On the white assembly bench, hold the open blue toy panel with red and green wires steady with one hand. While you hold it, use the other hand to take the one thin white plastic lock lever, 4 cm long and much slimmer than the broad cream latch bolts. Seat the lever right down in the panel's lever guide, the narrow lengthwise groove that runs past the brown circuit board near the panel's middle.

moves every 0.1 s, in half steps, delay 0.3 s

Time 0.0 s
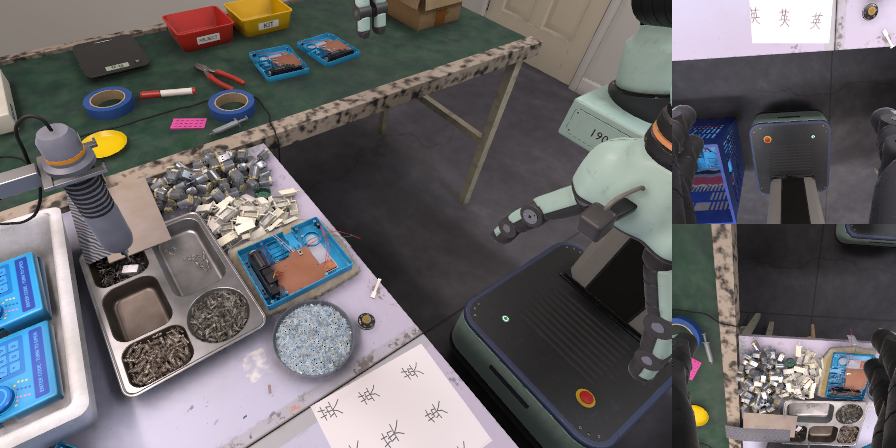C548 R498567427500600500555500417152t500408677i515590678m485590678e582477449 L562592308500600500445500583152t500592677i515409678m485409678e641482310

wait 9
R500500498500502500500 L498502502
R499504484500510500500t500504500i500497500m500497500 L486508514496500504500t500496500i500504500m500504500
R497508468500520500500t500507500i500493500m500493500 L473514527492502508500t500493500i500508500m500508500
R497514456500528500500t500510500i500490500m500490500 L461522539486502512500t500490500i500510500m500510500
R496516446500534500500t500510500i500490500m500490500 L454528548484502515500t500490500i500510500m500510500
R496516440500538500500t500509500i500490500m500490500 L450530554482502515500t500491500i500510500m500510500
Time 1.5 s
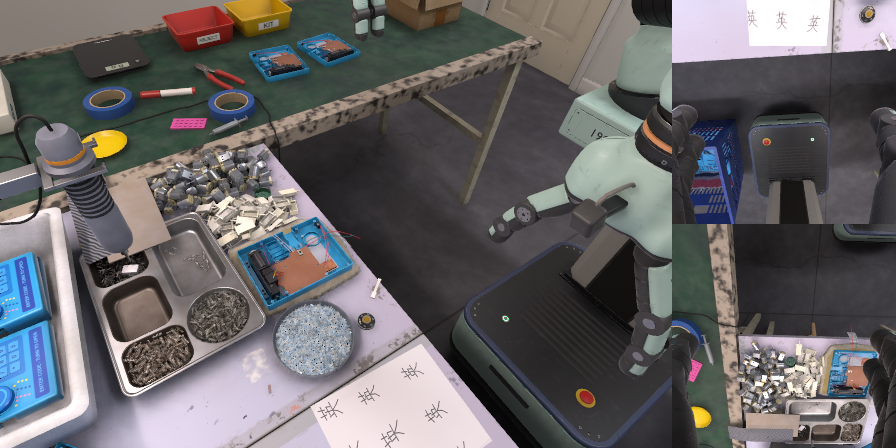C548 R498568423500600500546500411148t500414677i515585679m485585679e581478448 L558594311496600496445501584148t500586677i515416678m485416678e639482313

R494516438500538500500t500507499i500490499m500490499 L448530554483502517500t500493500i500510500m500510500
R496518438500538500500t500506499i500490499m500490499 L448530556483502519500t500494500i500511500m500511500
R496518440500540500500t500506500i500490500m500490500 L448532556483502519500t500494500i500511500m500511500
R496516440500540502500t500507500i500490500m500490500 L448532554483502517500t500493500i500511500m500511500
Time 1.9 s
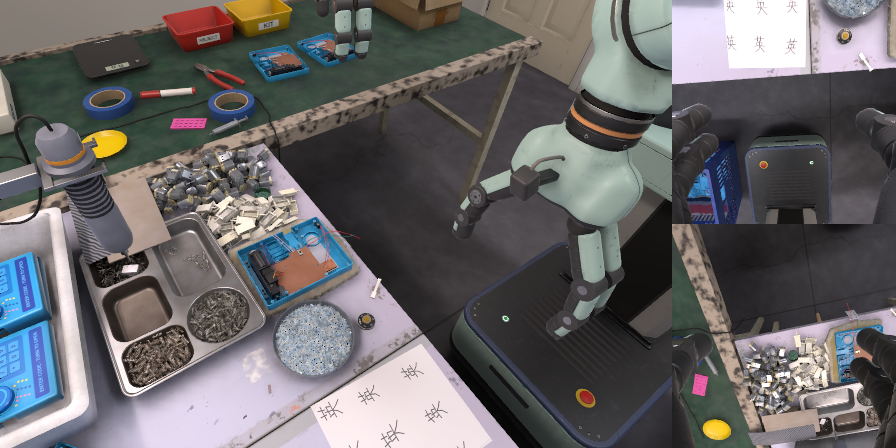C548 R497571411500600500524500403126t500424677i515573679m485573679e577480442 L548600321487598486446505584127t500576677i515427678m485427678e633485325

R494516438500538502500t500508500i500489500m500489500 L448532554483502517500t500493500i500511500m500511500
R496516438498538500500t500508500i500488500m500488500 L446530554483502519500t500492500i500511500m500511500
R496518440498540500500t500508500i500488500m500488500 L446530556483502519500t500492500i500504500m500504500e477542587
R494518440500540500500t500508500i500488498m500488498 L446532556481504517500t500491500i500504500m500504500e479550587
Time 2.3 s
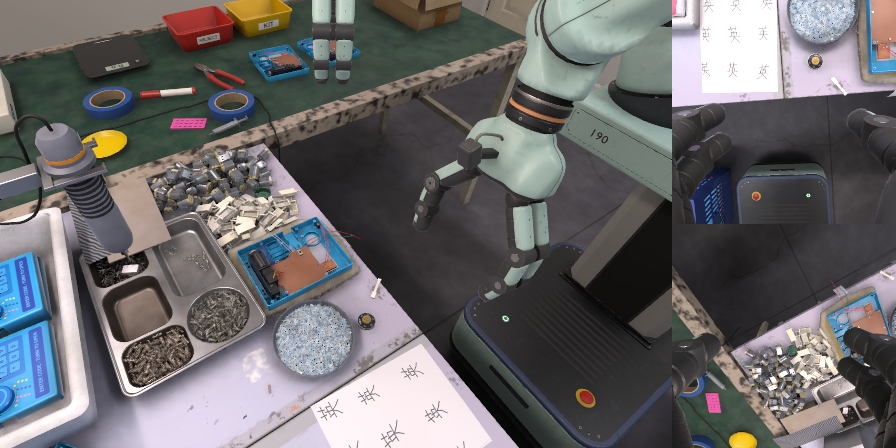C548 R496575398500600501494501400105t500432677i515560678m485560678e573482435 L537607332476594474446509584105t500568677i515440678m485440678e626491342

R496516436500538500500t500509500i500489493m500489493 L448532554481504517500t500491500
R496518438500538500500t500509500i500489488m500489488 L448532554483502519500t500500499i500503500m500503500
R496516440500540502500t500509500i500490485m500490485 L448532554483502519500t500492499i500510499m500510499
R496516438500540502500t500509496i500490489m500490489 L446532554483502517500t500501500i500501500m500501500
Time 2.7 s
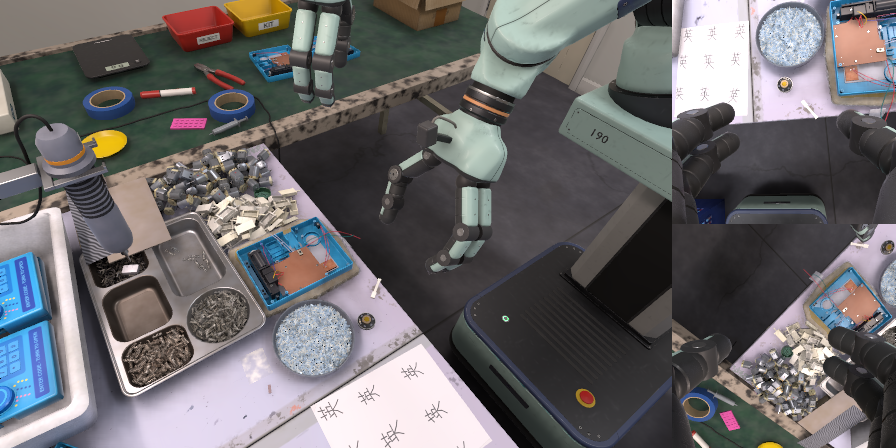C548 R495579385501600500465500406080t500442677i515545675m485545675e569485426 L525614343465586463446514583089t500558677i515447678m485447678e621502361

R496516438500538502500t500510491i500490494m500490494 L446532554483502517500t500497500i500498500m500498500
R494518440500538500500t500511486i500490498m500490498 L446532554483502519500
R496518440498538500500t500511486i500490499m500490499 L448534554483504519500
R496516440498538502500t500510491i500495500m500495500 L448532552483504517500
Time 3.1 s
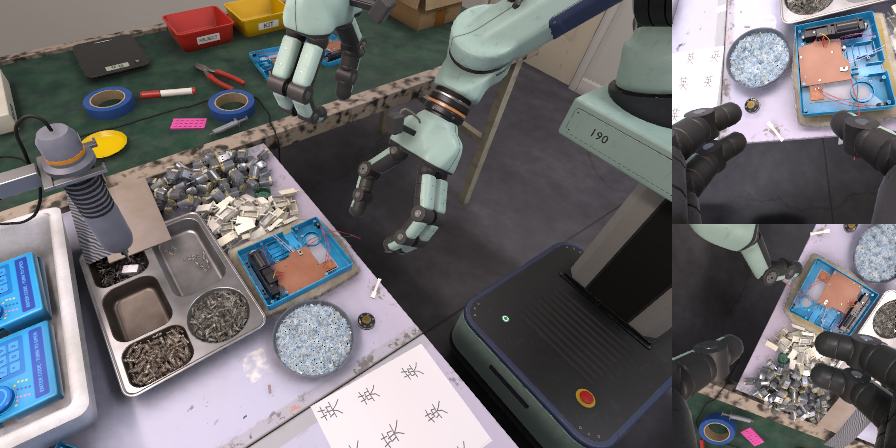C548 R494583372500600501440500420055t500455673i515532661m485532661e567489417 L513620355455576453445518582083t500555677i515450678m485450678e618518377

R496514444500536502500t500508496i500495500m500495500 L452530548483502517500
R496512452500528500500t500507499i500495500m500495500 L459524541486502514500
R497510464500522500500t500506500i500496500m500496500 L469520531490502510500
R499506482t500505500 L483510517494502506500
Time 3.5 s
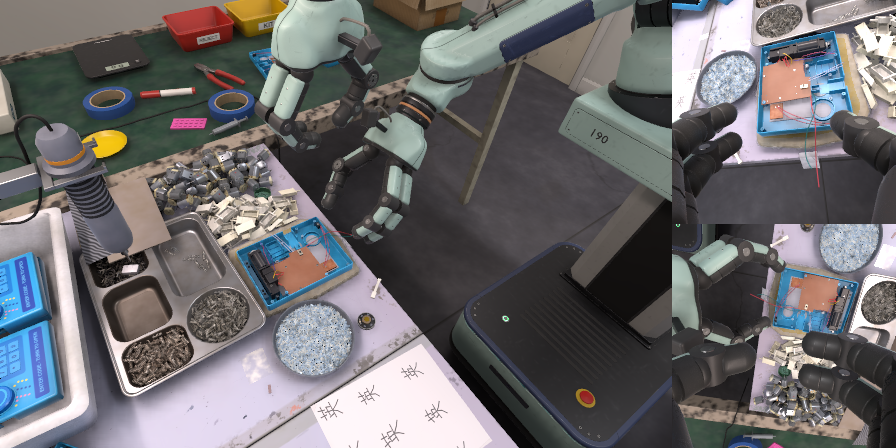C548 R493586360500600500420500440033t500468659i515523660m485523660e564494407 L502627365446564445444522580084t500554677i515448678m485448678e616540388

R500502494500504500500t500506500
R500498500t500505500
Rt500501500
R504502496498500502500t500501499i500497499m500497499 L498502498
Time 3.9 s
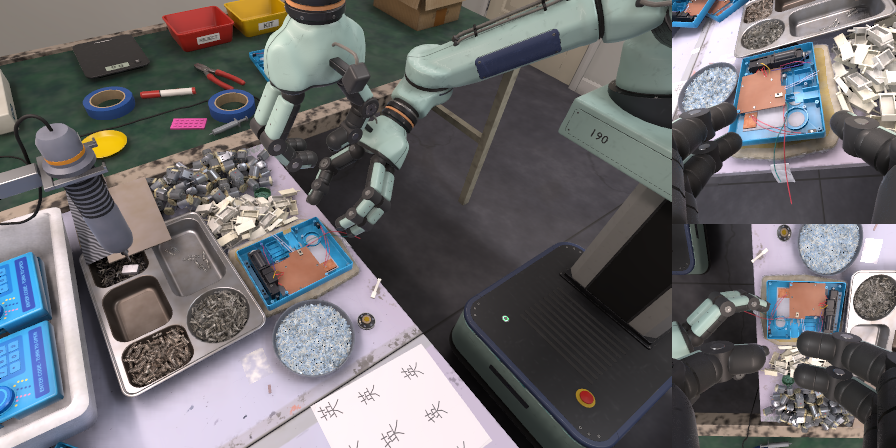C548 R492588355500600501414501449021t500476659i515519660m485519660e564497403 L498629370443559443444523580084t500554677i515448678m485448678e615550389

R521508483498508502500t500503500i500498500m500498500 L494510496
R539518467500516502500t500502500i500499500m500499500 L490518490
R552534454500522504500t500503499i500498499m500498499 L490524486t500499500i500501500m500501500
R558548452500526504500t500502500i500500501m500500501 L490524488t500498500
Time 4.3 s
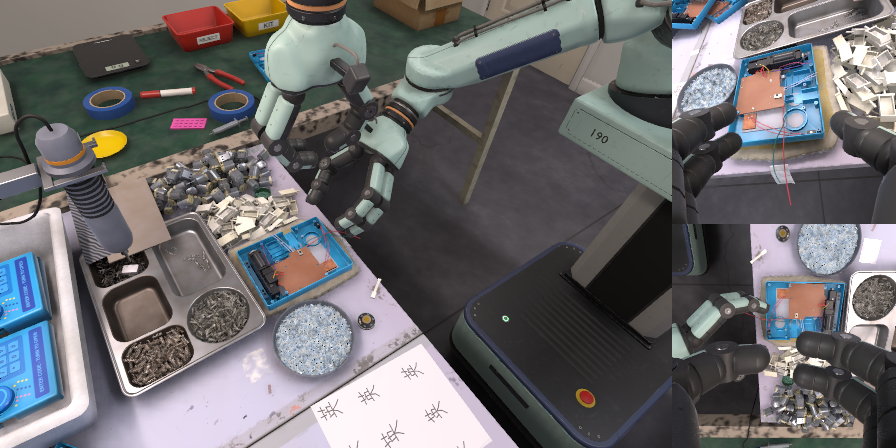C548 R495589353499600500412499453016t500479659i515517660m485517660e564496403 L497631369443559443444523580084t500554677i515448678m485448678e615551388

R557560458498528504500t500501500i500499500m500499500 L492520494t500497500i500502500m500502500
R553570464498528504500i500501500m500501500 L494516496t500499500i500501500m500501500
R545578470498528504500t500501500 L496512498498500500500t500498500i500502500m500502500
R537582477498530504500 L498508500
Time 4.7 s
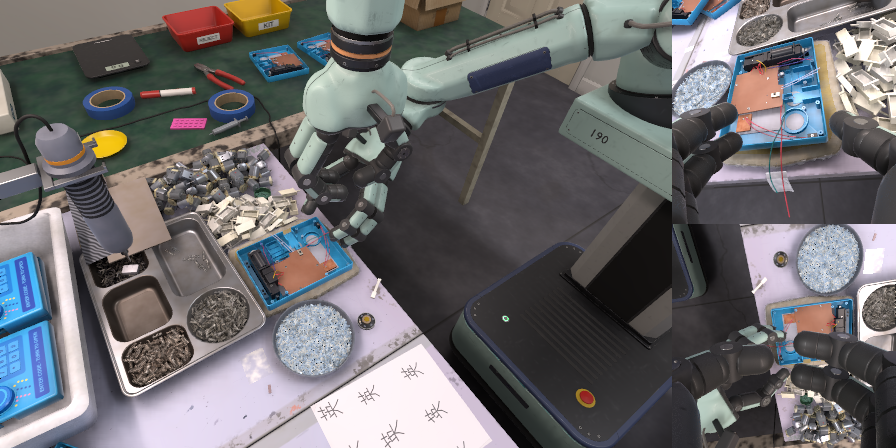C548 R507600343496600500404496471014t500480658i515517660m485517660e569493398 L495635367443559443444523580081t500552677i515449678m485449678e613557385

R532586485498530504500 L500506500t500499500i500501500m500501500
R526588489498528502500 Lt500496500i500503500m500503500
R518588493500526504500 Lt500494500i500504500m500504500
R512584496500524504500 Lm500505500
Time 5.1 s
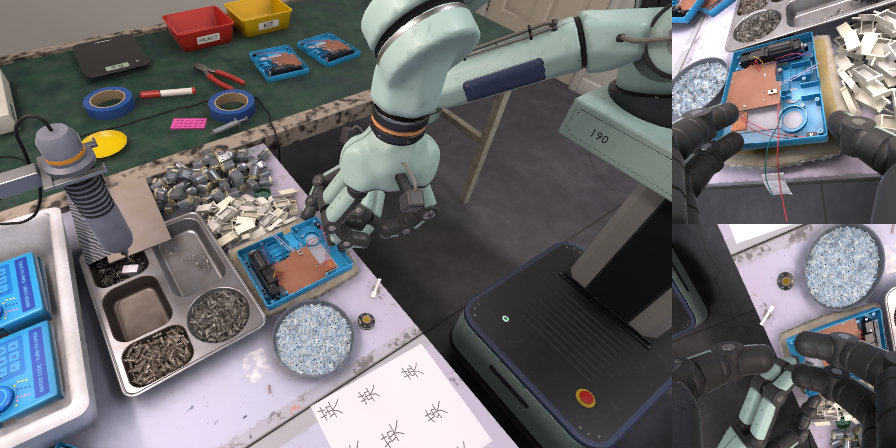C548 R514618339494600500401494492014t500481658i515518660m485518660e570496390 L495637367443558442444524579079t500551677i515450678m485450678e613561385

R508570498498520504500 Lt500495500i500504500m500505500
R504552498498516504500 Lt500495499i500504499m500506499
R502528500498510502500 Li500503500
R502510500 Lt500497500m500504500
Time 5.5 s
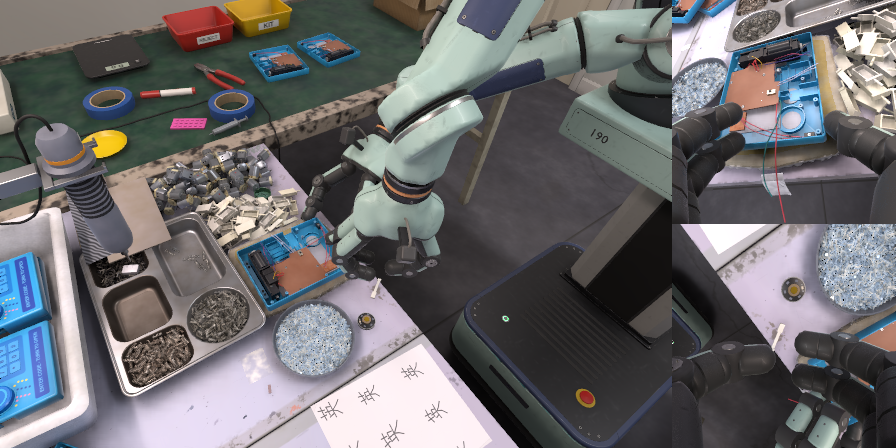C548 R516635338492600501401492509014t500481658i515518660m485518660e569504382 L495637367443558442444524579072t500547677i515454678m485452678e613561385

hold
Lt500499500
Li500499500m500502500
R500502500
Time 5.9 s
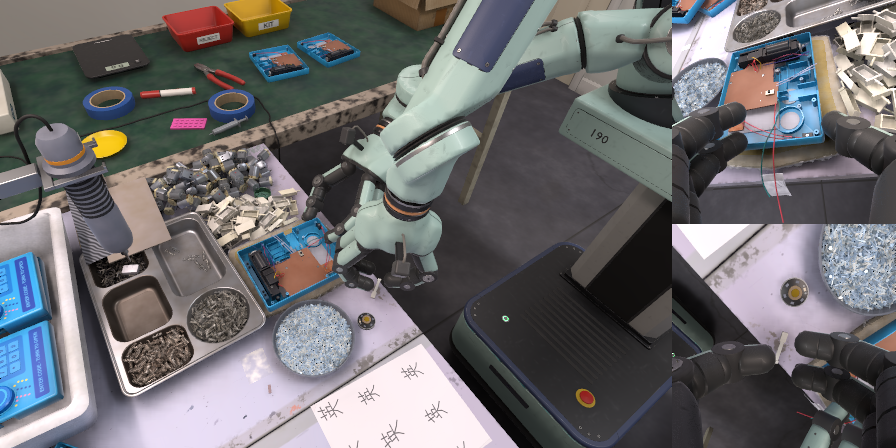C548 R517637338491600501401491512014t500481658i515518660m485518660e569505381 L495637367443558442444524579069t500546677i515457678m485454678e613561385

R500518500 Lt500499500
R500534500500500498500 Li500499500
R500538500
R500532498
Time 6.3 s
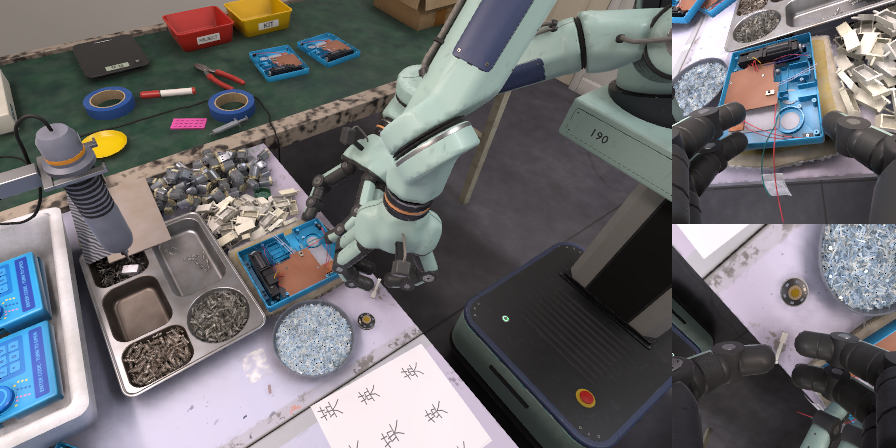C548 R517639338491600501401491512014t500481658i515518660m485518660e568506380 L495637367443558442444524579069t500547677i515456678m485454678e613561385

R500522498
R500518500 Lm500501500
R500514500
R500510500
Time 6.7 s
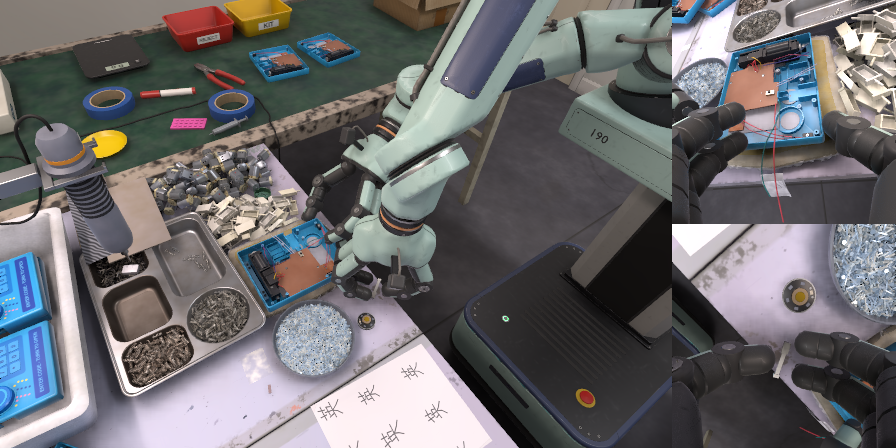C548 R517646338492600501401492512014t500481658i515518660m485518660e566511379 L495637367443558442444524579070t500547677i515456678m485454678e613561385

hold
hold
Rt500501500i500499500m500499500
Rt500505500i500496500m500496500
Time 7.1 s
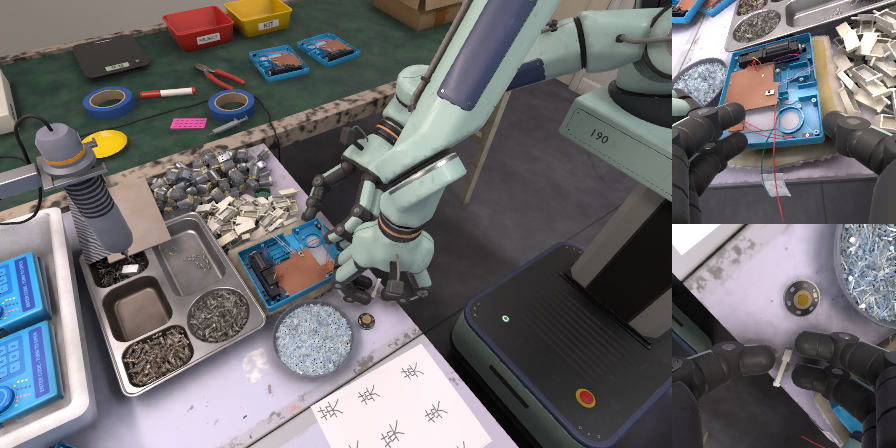C548 R516648338492600501401492512014t500481658i515518660m485518660e565513378 L495637367443558442444524579070t500547677i515456678m485453678e613561385

hold
Ri500496500m500496500
Rt500503500i500496500m500496500
Rt500503500i500496500m500496500
Rt500503500i500496500m500496500
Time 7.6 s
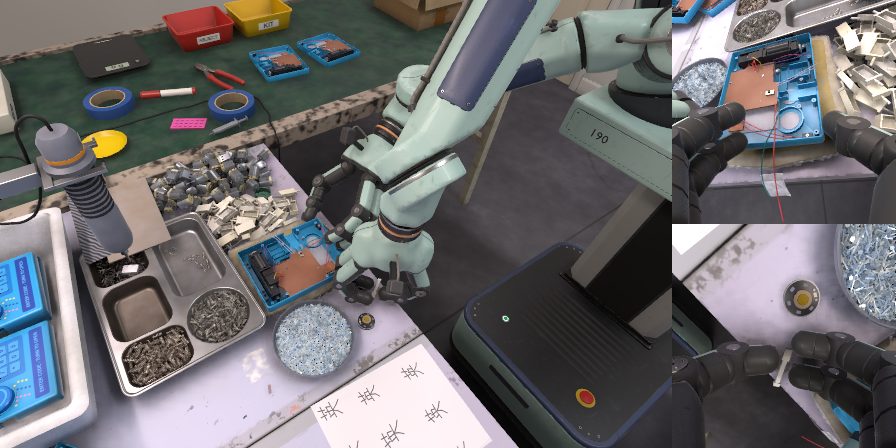C548 R516648338492600501401492512005t500486658i515514660m485514660e565513378 L495637367443558442444524579070t500547677i515456678m485453678e613561385

R500500500t500504500i500495500m500495500
Rt500499500i500500501m500500501
Rt500501499i500500499m500498499
Rt500502498i500500499m500498498
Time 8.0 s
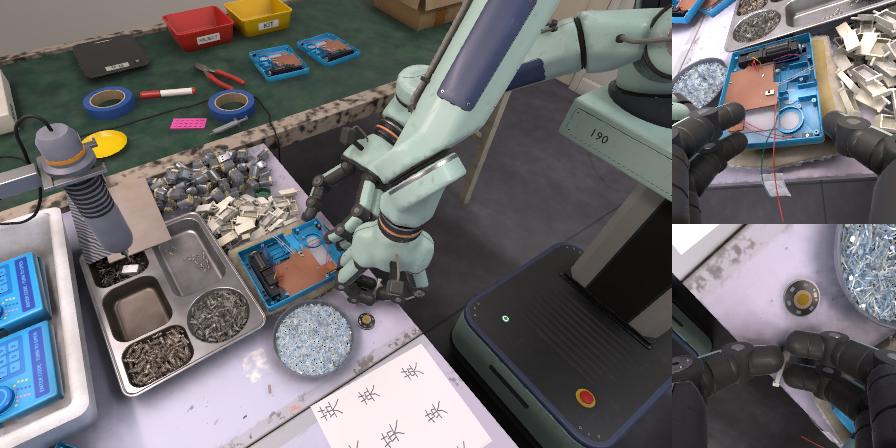C548 R516648338492600501401492512000t500489659i515509660m485510661e565513378 L495637367443558442444524579070t500547677i515456678m485453678e613561385

Rt500503498i500498499m500497498
hold
Rt500503499
R500494500
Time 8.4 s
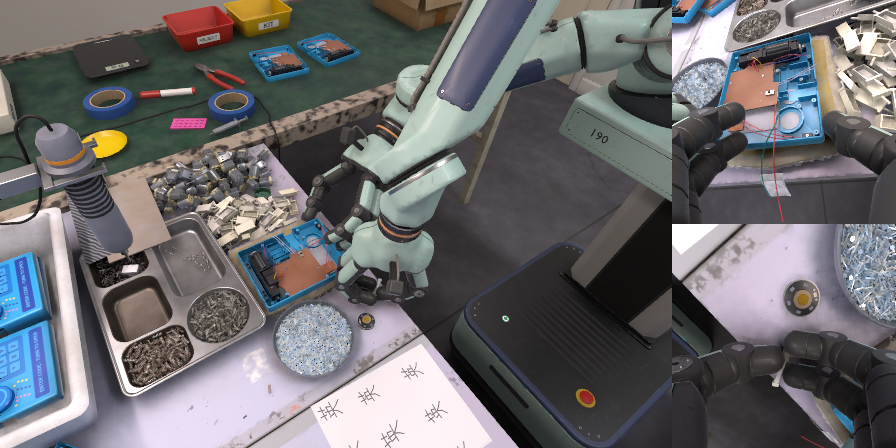C548 R516648338492600501401492512000t500489658i515509659m485510660e565513378 L495637367443558442444524579070t500547677i515456678m485453678e613561385

R500486500
R500482500
R500480500
R500478500
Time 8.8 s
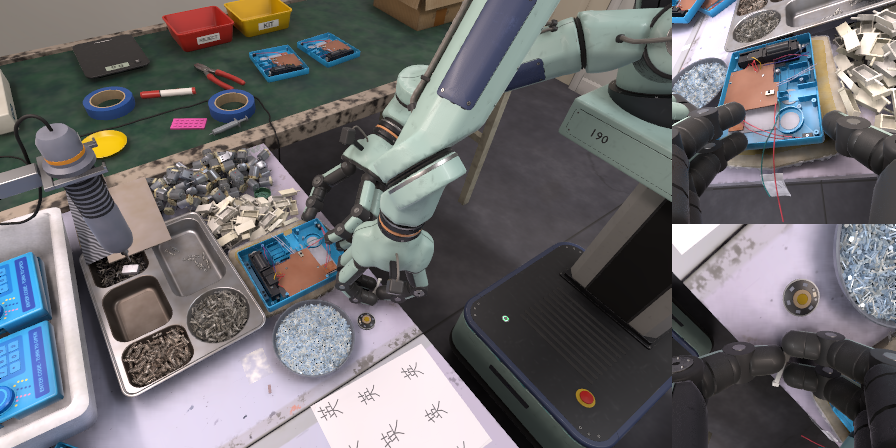C548 R516646338492600501401492512000t500489659i515507659m485510660e566512378 L495637367443558442444524579070t500547677i515456678m485453678e613561385

R500474500
R500470500
R500470498
R502482500
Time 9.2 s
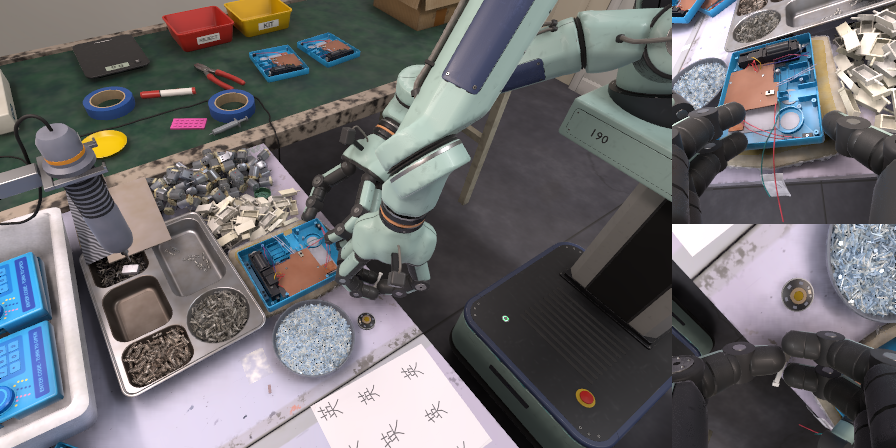C548 R516642338492600501401492512000t500489659i515507659m485510660e567509380 L495637367443558442444524579070t500547677i515456678m485453678e613561385

R502494500
hold
hold
R480486499496508504500
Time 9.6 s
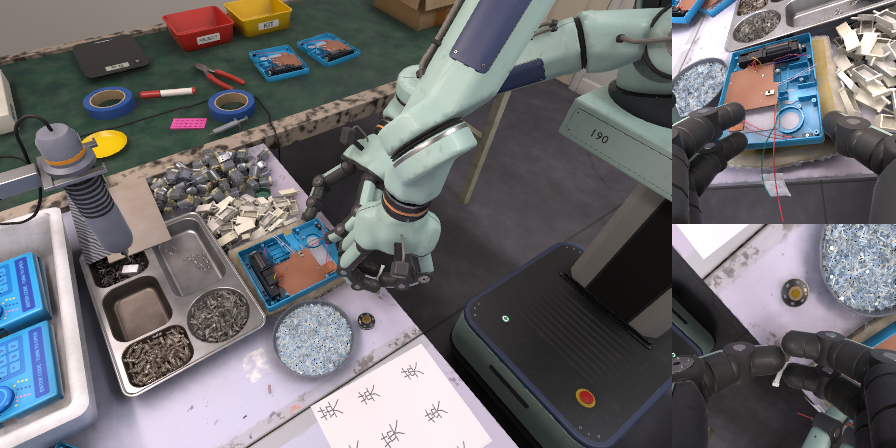C548 R517638338492600501401492512000t500489659i515507659m485511660e568506381 L495637367443558442444524579070t500547677i515456678m485453678e613561385

R460472499490516508500
R442466504486522510500
R432470508484526513500
R424476511484528515500
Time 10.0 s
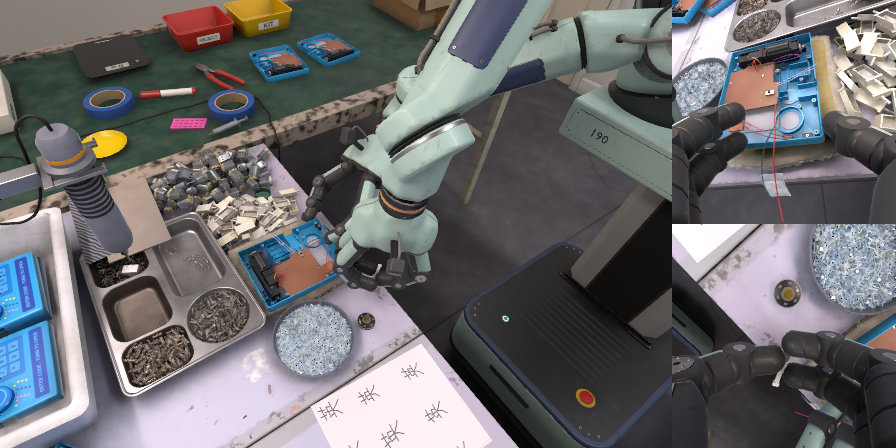C548 R511634338488599497403489520000t500489659i515507659m485510660e568505382 L495637367443558442444524579070t500547677i515456678m485453678e613561385

R422482513484528515500
R423488517482528515500
R423496521482526515500
R423504523484526515500
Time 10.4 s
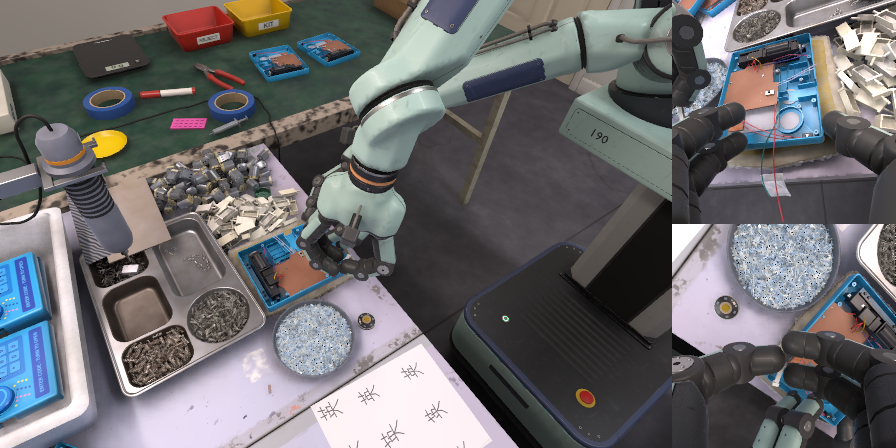C548 R497629339479597490409484538000t500489659i515507659m485510660e566504386 L495637367443558442444524579070t500546677i515456678m485453678e613561385

R427512525484526515500
R439522526484524513500
R453528526486522512500
R469530521490518510500
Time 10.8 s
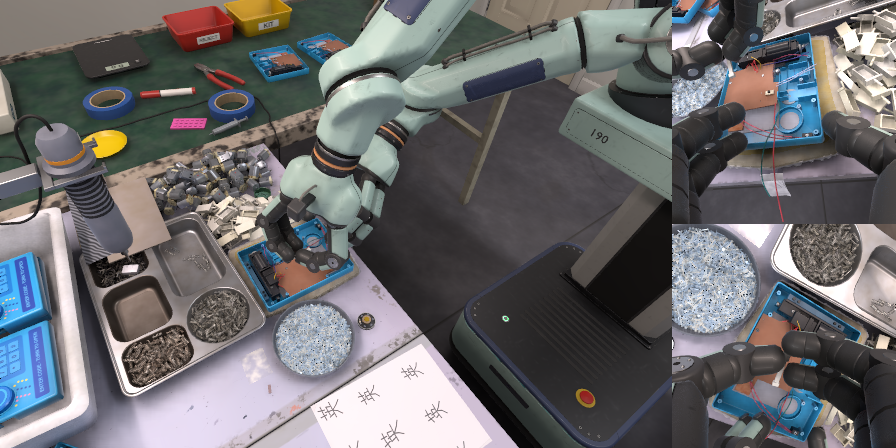C548 R480630344467593485420481557000t500489659i515507659m485510660e562508389 L495637367443558442444524579070t500546677i515456678m485453678e613561385

R484526515492512508500
R494516508
hold
hold
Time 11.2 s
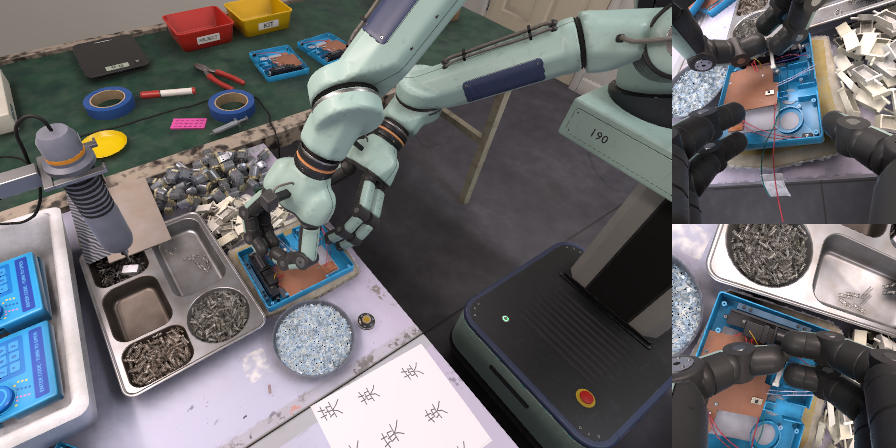C548 R472636348458589482430481569000t500489659i515507659m485510660e559512389 L495637367443558442444524579069t500546677i515456678m485453678e613561385

hold
hold
hold
hold
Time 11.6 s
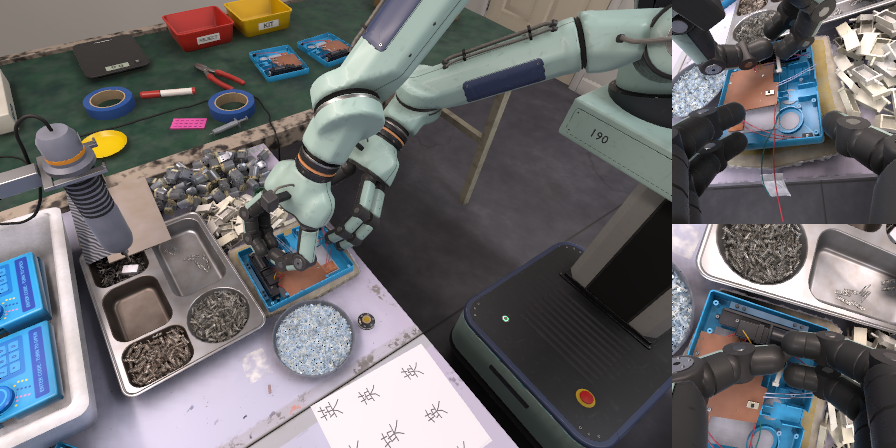C548 R472636349458589482430481569000t500489659i515507659m485510660e559513389 L495637367443558442444524579069t500546677i515456678m485453678e613561385

hold
hold
hold
hold
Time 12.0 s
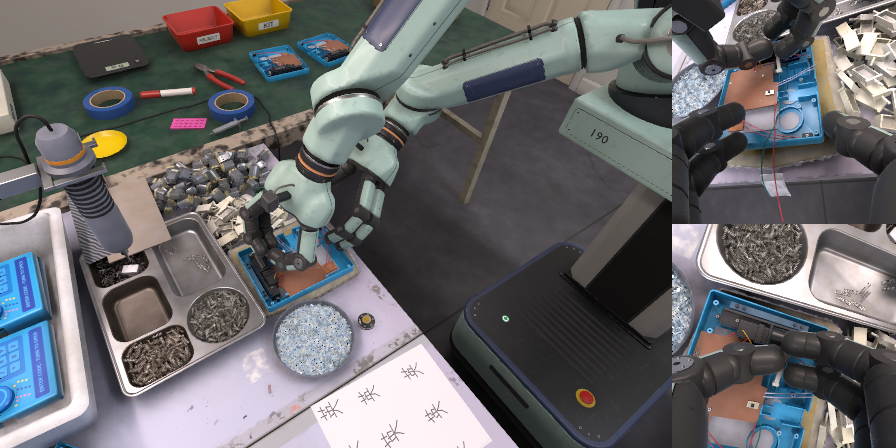C548 R472636349458589482430481569000t500489659i515507659m485511660e559513389 L495637367443558442444524579069t500546677i515456678m485453678e613561385

hold
hold
hold
hold
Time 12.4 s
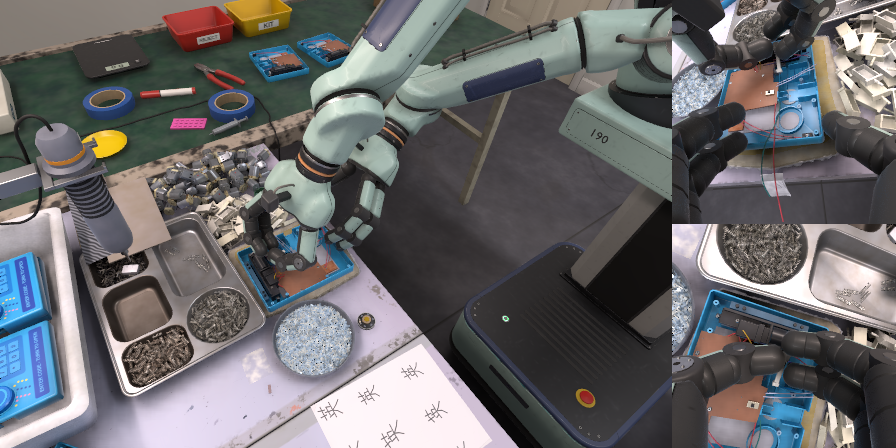C548 R472636349458589482430481569000t500489659i515507659m485511660e559513389 L495637367443558442444524579069t500546677i515456678m485453678e613561385

hold
hold
hold
hold
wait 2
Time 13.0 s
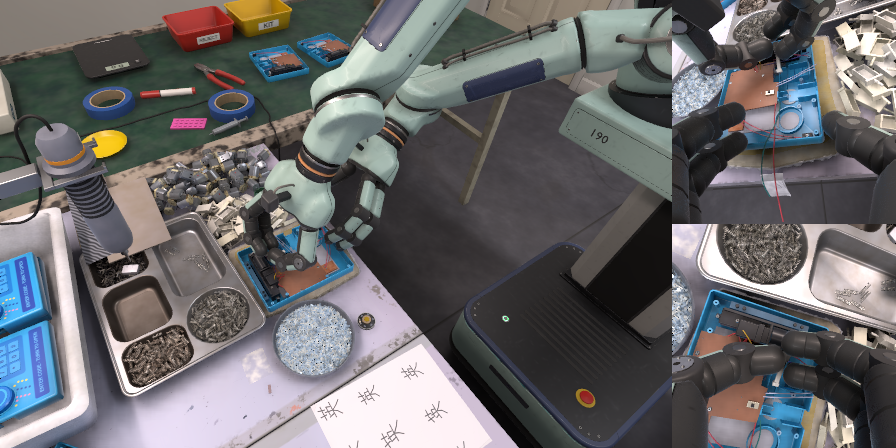C548 R472636349458589482430481569000t500489659i515507659m485511660e559513389 L495637367443558442444524579069t500546677i515456678m485453678e613561385

hold
hold
hold
hold
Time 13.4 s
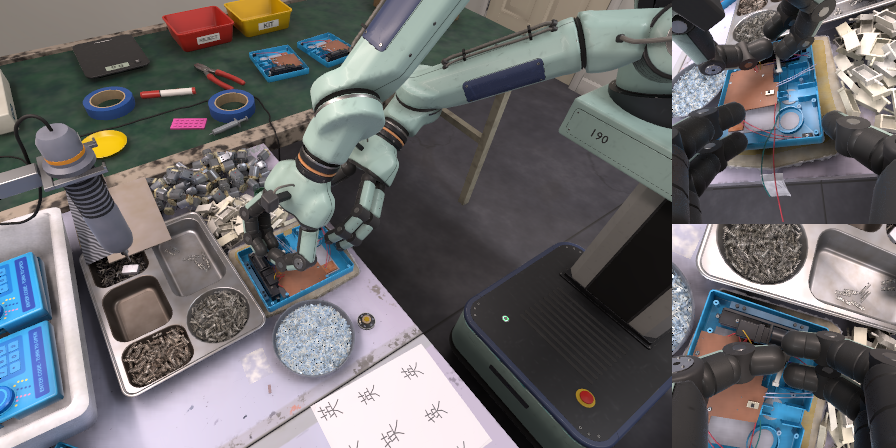C548 R472636349458589482430481569000t500489659i515507659m485510660e559513389 L495637367443558442444524579069t500546677i515456678m485453678e613561385

hold
hold
hold
hold
hold
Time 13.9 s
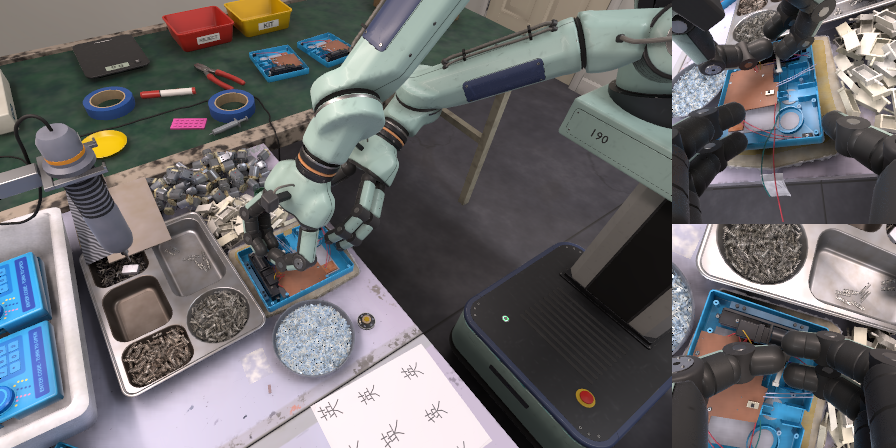C548 R472636349458589482430481569000t500489659i515507659m485510660e559513389 L495637367443558442444524579069t500546677i515456678m485453678e613561385

hold
hold
hold
hold
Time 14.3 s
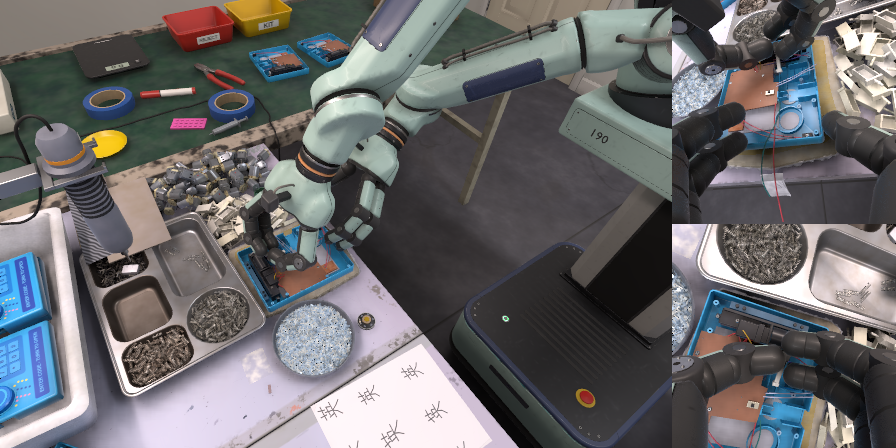C548 R472636349458589482430481569000t500489659i515507659m485511660e559513389 L495637367443558442444524579069t500546677i515456678m485453678e613561385

hold
hold
hold
hold
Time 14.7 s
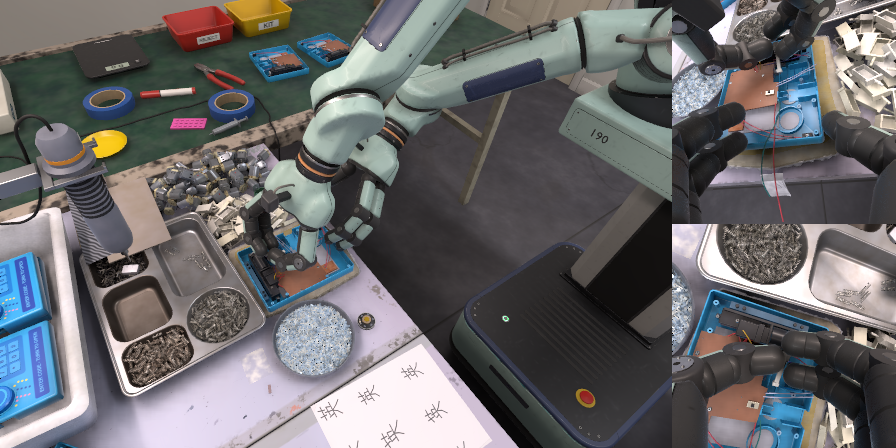C548 R472636349458589482430481569000t500489659i515507659m485511660e559513389 L495637367443558442444524579069t500546677i515456678m485453678e613561385

hold
hold
hold
hold
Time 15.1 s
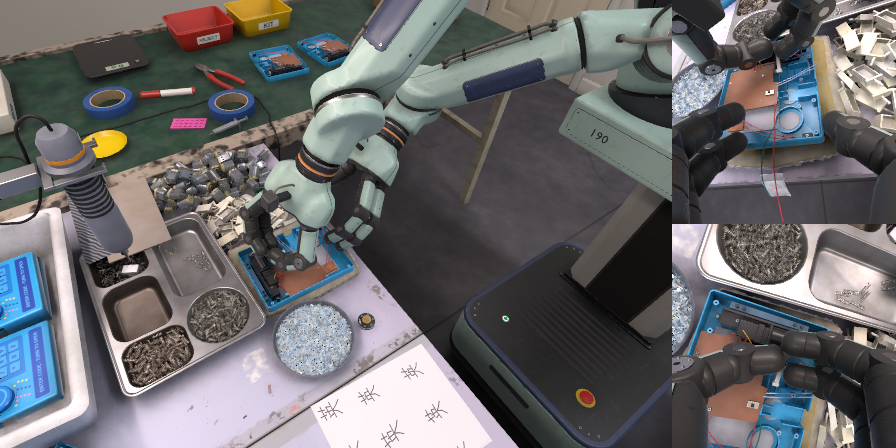C548 R472636349458589482430481569000t500489659i515507659m485511660e559513389 L495637367443558442444524579069t500546677i515456678m485453678e613561385

hold
hold
hold
hold
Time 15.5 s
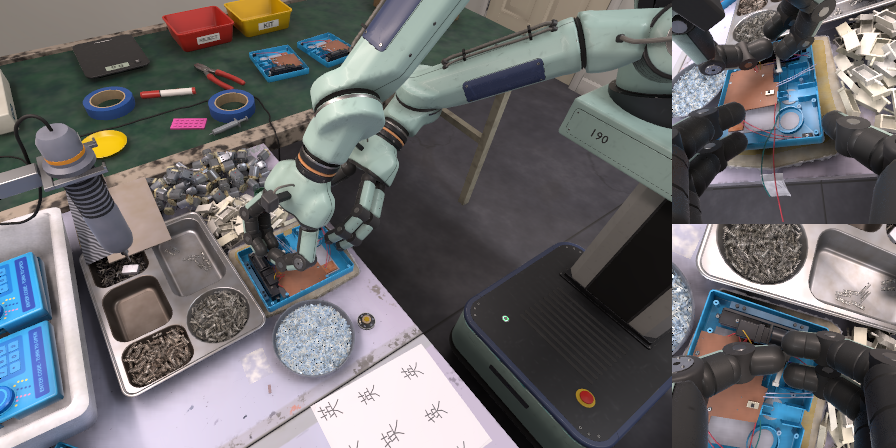C548 R472636349458589482430481569000t500489659i515507659m485510660e559513389 L495637367443558442444524579069t500546677i515456678m485453678e613561385

hold
hold
hold
hold
